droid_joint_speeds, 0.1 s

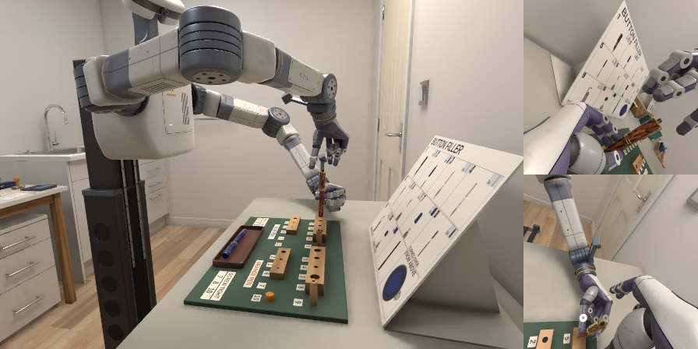R joints 97 26 -101 91 102 -46 2, 549 29 991, -13 3 -99, 47 88 -3, 96, tips 15 -12 123, 24 105 124, 6 105 126, -10 40 66, -22 39 60. L joints 73 34 -122 72 44 50 124, 549 34 888, -39 -92 1, -92 39 8, 9, tips 15 -34 124, 24 -57 126, 6 -58 125, -10 -43 56, -22 -41 51. Torso joints 696. Base. Camera 570 -825 1121, -22 96 -18, 97 22 -3

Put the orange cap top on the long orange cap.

[-0.04, 0.24, 0.06, 0.13, 0.07, -0.07, -0.23, 0.07, 0.003, 0.114, 0.010, 0.000, -0.117, 0.010, -0.001, -0.115, 0.001, 0.000, 0.000, 0.000, 0.000, 0.000, 0.000, 0.00, 0.00, 0.00, 0.01, 0.00, -0.02, -0.01, 1.00, 0.000, 0.000, 0.000, 0.000, 0.000, 0.000, 0.000, 0.000, 0.000, 0.000, 0.000, 0.000, 0.000, 0.000, 0.000, 0.000, 0.000, 0.000, 0.00]
